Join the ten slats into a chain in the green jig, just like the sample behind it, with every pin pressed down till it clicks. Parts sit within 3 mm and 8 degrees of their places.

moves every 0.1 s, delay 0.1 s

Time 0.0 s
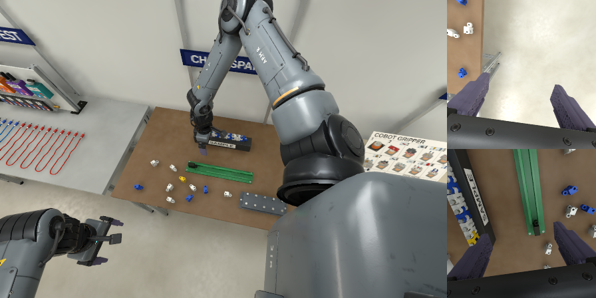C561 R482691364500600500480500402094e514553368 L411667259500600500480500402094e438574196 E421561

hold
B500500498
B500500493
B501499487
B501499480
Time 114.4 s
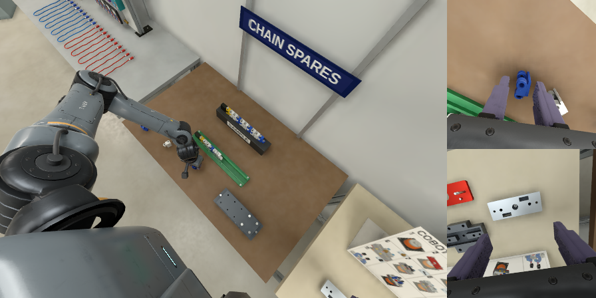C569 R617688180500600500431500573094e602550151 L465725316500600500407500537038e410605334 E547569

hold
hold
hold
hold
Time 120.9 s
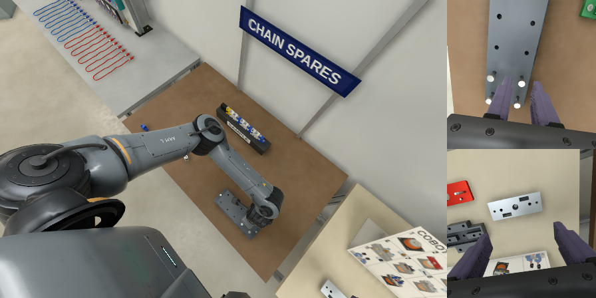C569 R617688180500600500431500573094e602550151 L531717255499600500571500570030e487619308 E547569

hold
hold
L500506501
L500511501500501499500
L500510500
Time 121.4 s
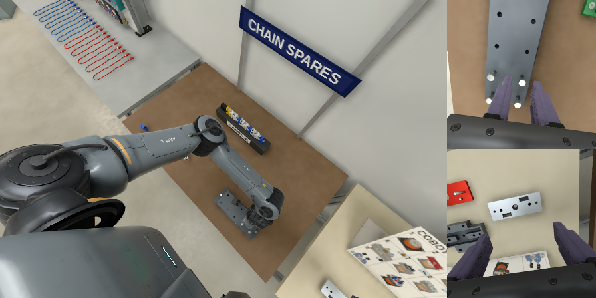C569 R617688180500600500431500573094e602550151 L531718255499600500571500570030e487620307 E547569

L500507501
L500504500
hold
hold
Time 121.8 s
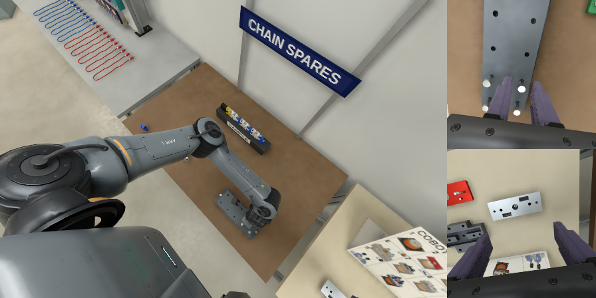C569 R617688180500600500431500573094e602550151 L531721255500600500572500570030e487621307 E547569

L500500500499499500470
hold
L500500500500500500500
hold
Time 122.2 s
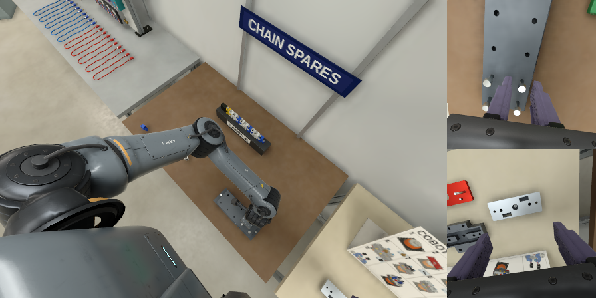C569 R617688180500600500431500573094e602550151 L531721255500600499571500570030e486621307 E547569

hold
hold
hold
hold
L500492500
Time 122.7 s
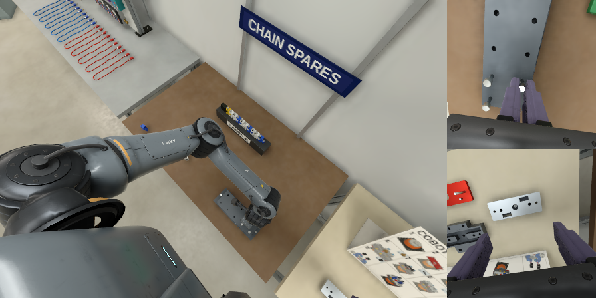C569 R617688180500600500431500573094e602550151 L531721255500600499571500570010e486621307 E547569

L500482501
L500473502
L498469504
L493475514
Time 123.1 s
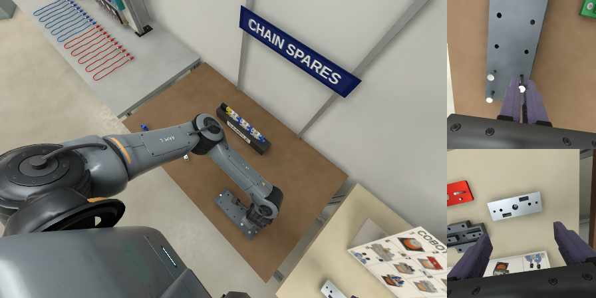C569 R617688180500600500431500573094e602550151 L531714256501600499571500570010e486618309 E547569

L488486527e491482525
L481495541e483477533
L477499551e470480537
L473500556e460484536
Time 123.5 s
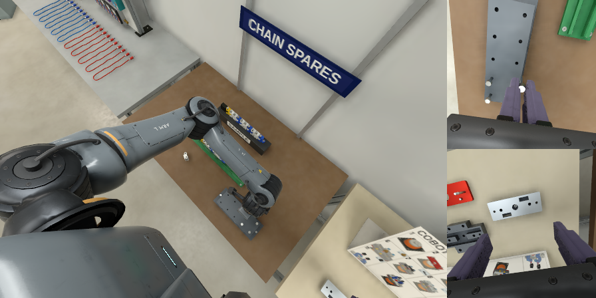C569 R617688180500600500431500573094e602550151 L526707267500600500571500570010e482611320 E547569

L472500558e454487532
L473501558e451489528
L473501558
L473500558
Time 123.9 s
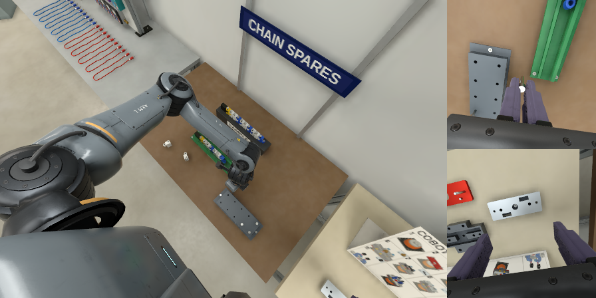C569 R617688180500600500431500573094e602550151 L514707292500600499571500570010e462605334 E547569

L474501558
L476502553
L479503545
L486503531e484491504
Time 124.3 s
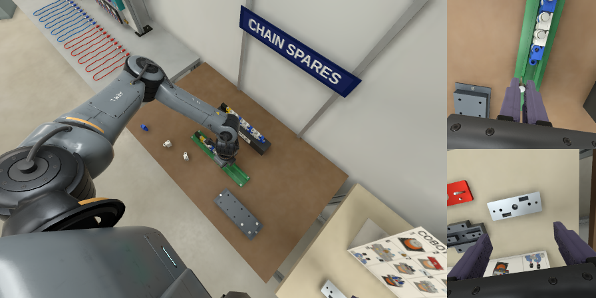C569 R617688180500600500431500573094e602550151 L502707316500600499571500570010e444599341 E547569

L492502518e494494502
L497501508
hold
hold
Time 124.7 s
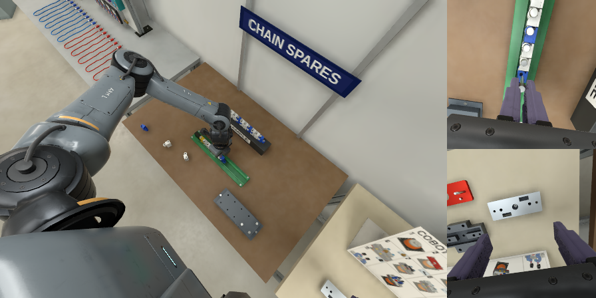C569 R617688180500600500431500573094e602550151 L498708326500600499571500570010e439596342 E547569

hold
L501503499
L501506499499500501500
L501507499
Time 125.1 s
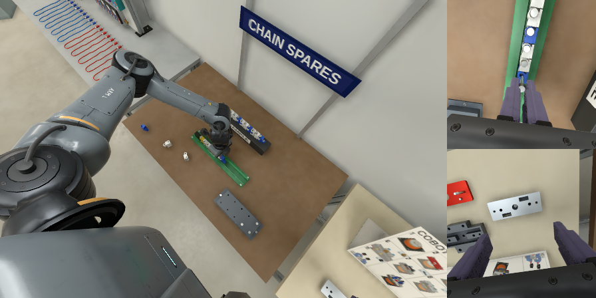C569 R617688180500600500431500573094e602550151 L498709326500600499571501570010e439596342 E547569

L501508500
L500509501
L500510500
L500508500
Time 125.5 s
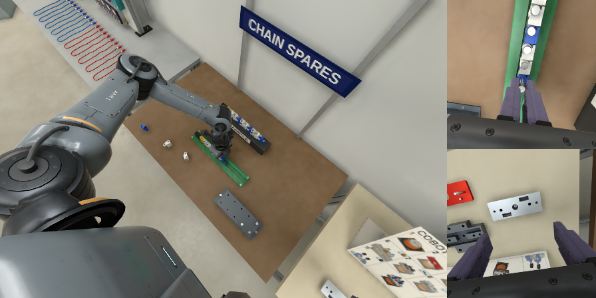C569 R617688180500600500431500573094e602550151 L498713326499600498571502570010e441598341 E547569

L500506500500500500510
L499505500
hold
hold
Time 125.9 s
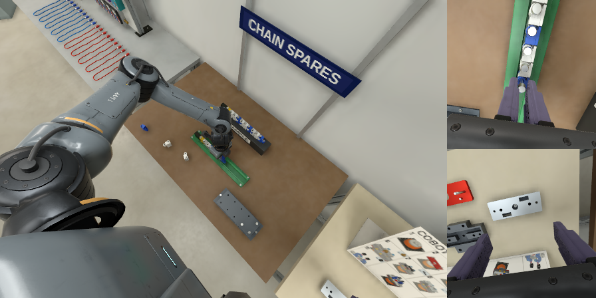C569 R617688180500600500431500573094e602550151 L498716326499600498571502570020e442600340 E547569

hold
hold
L500493500501500499500
L500488500501500499479
L500491500
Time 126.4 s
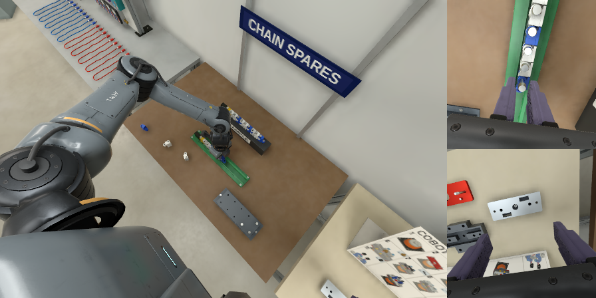C569 R617688180500600500431500573094e602550151 L498714326500600499571501570020e441599341 E547569

L500497500
hold
hold
hold
hold
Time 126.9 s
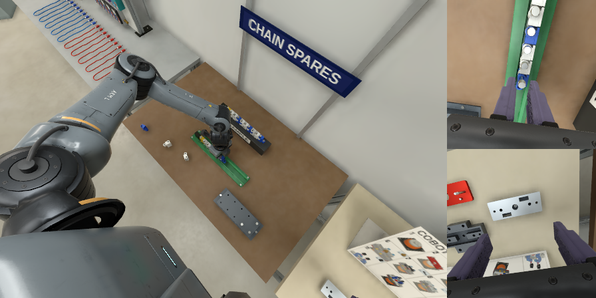C569 R617688180500600500431500573094e602550151 L498712326500600499571501570020e440598341 E547569

hold
hold
hold
hold
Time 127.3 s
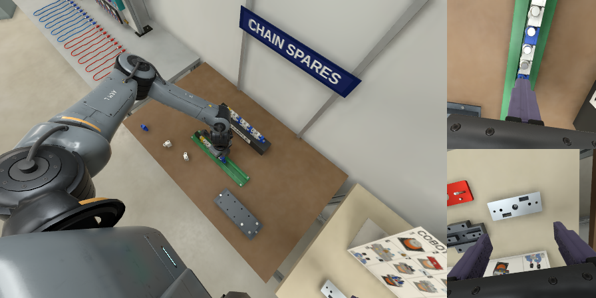C569 R617688180500600500431500573094e602550151 L498712326500600499571501570000e440598341 E547569

hold
L500506500
L500512500
L500514499
L500514499
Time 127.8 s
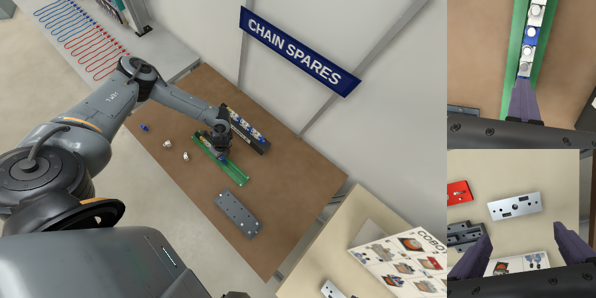C569 R617688180500600500431500573094e602550151 L498715326500600499571501570000e441599341 E547569

L499514499
L499511499
L500508499
L500507499501500500500
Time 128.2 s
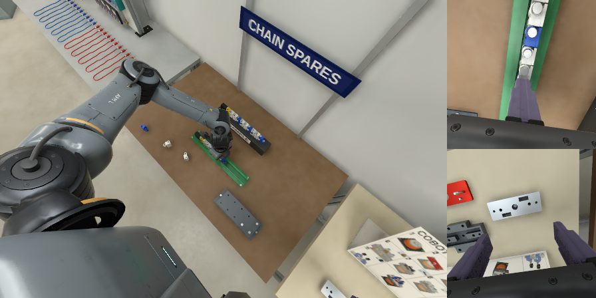C569 R617688180500600500431500573094e602550151 L498718326500600499571501570000e442601340 E547569

hold
hold
L500502499
L499498499500500500538
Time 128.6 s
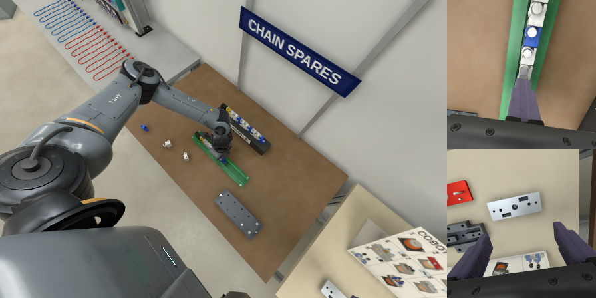C569 R617688180500600500431500573094e602550151 L498718326500600500571500570000e442601340 E547569

L499495499500501500500
L496493502500503500500
L486496505500510500500e490490504
L474499508500520500500
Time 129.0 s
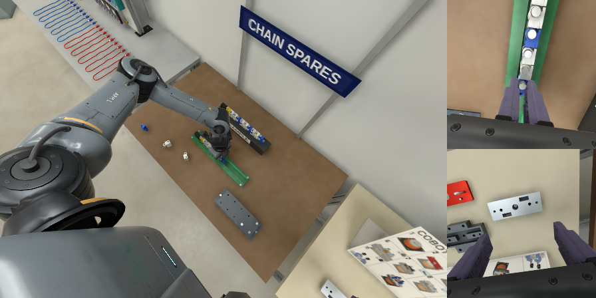C569 R617688180500600500431500573094e602550151 L496716326500600500574501567020e441600340 E547569

L460499512500531499500
L449500515500538499500
L443500517500542500500
L443500517500544500500
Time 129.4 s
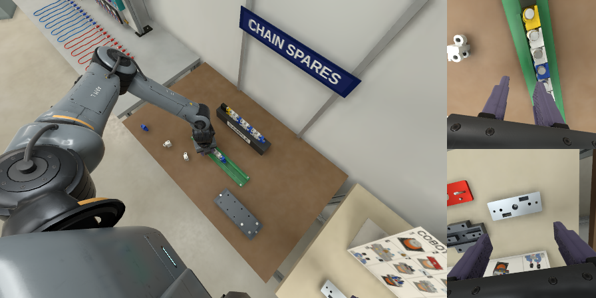C569 R617688180500600500431500573094e602550151 L480716331500600500595500532038e428594342 E547569

L442500517500545500500
L442500516500545500500
L442501517500545500500
L443503517500544500500e461490486
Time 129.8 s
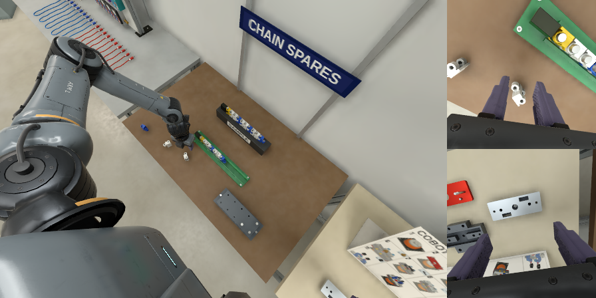C569 R617688180500600500431500573094e602550151 L452716339500600500591500458038e410586340 E547569

L447504516500541500500
L453506513500536500500
L469505510500525500500
L483504505500514500500e492501495
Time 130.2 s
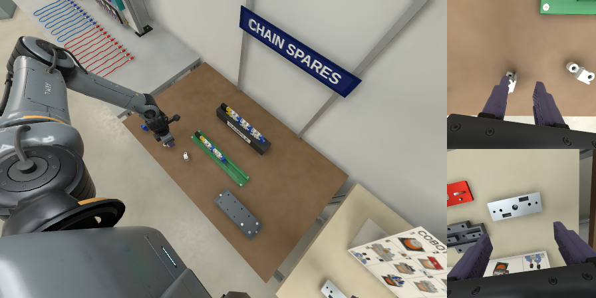C569 R617688180500600500431500573094e602550151 L430718345500600500553500415038e396582335 E547569

L494502503500506500500
L497501500
hold
hold
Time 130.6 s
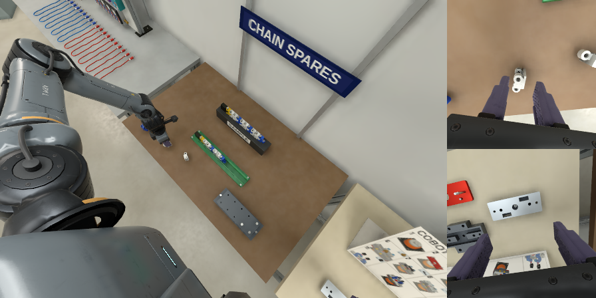C569 R617688180500600500431500573094e602550151 L427718346500600500546500411038e394582333 E547569

L499501500
L498501501
L497503501
L497505501500499500500
L498507500
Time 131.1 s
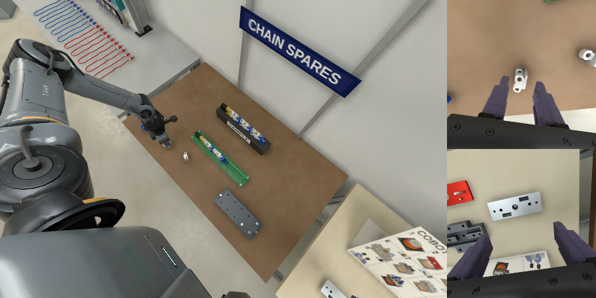C569 R617688180500600500431500573094e602550151 L426719347500600500546500411038e394583333 E547569

L499508500
L499509500
L500509500
L500507500
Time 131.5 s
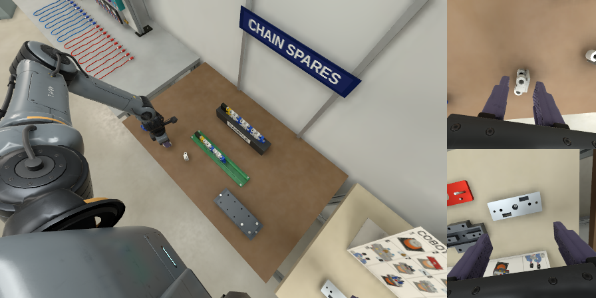C569 R617688180500600500431500573094e602550151 L426723347500600500547500412038e396585334 E547569

L500505501
hold
hold
L500500499500500500462
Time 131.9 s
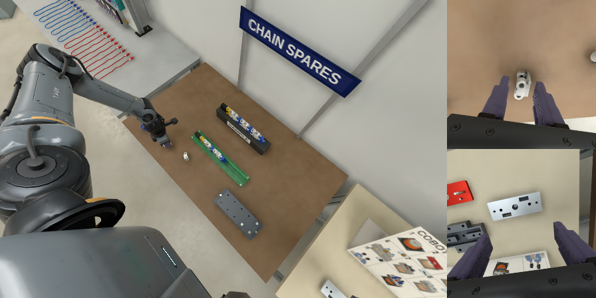C569 R617688180500600500431500573094e602550151 L426725347500600500547500412038e397586335 E547569

hold
L500500500
hold
hold
hold
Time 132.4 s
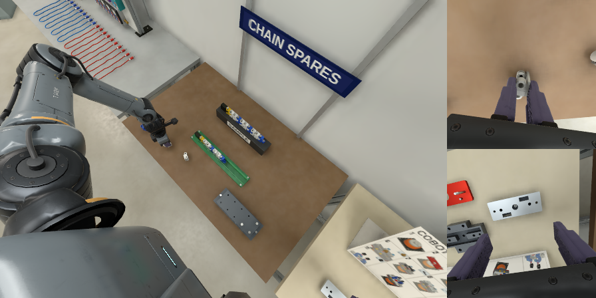C569 R617688180500600500431500573094e602550151 L426725347500600500547500412019e397586335 E547569

hold
hold
L501496500500499500500
L504492498500497500500
L514486495500491500500
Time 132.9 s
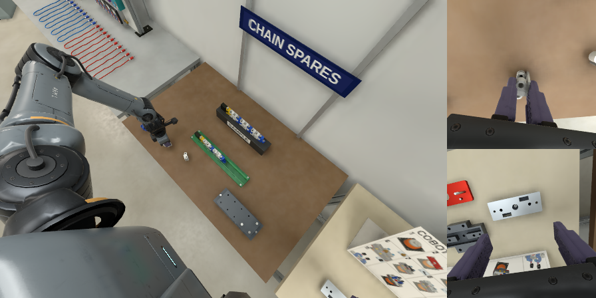C569 R617688180500600500431500573094e602550151 L426724346500600500548500412018e397586334 E547569

L526481491500484500500
L540478486500475500500
L550478480500468500500
L557480478500464500500
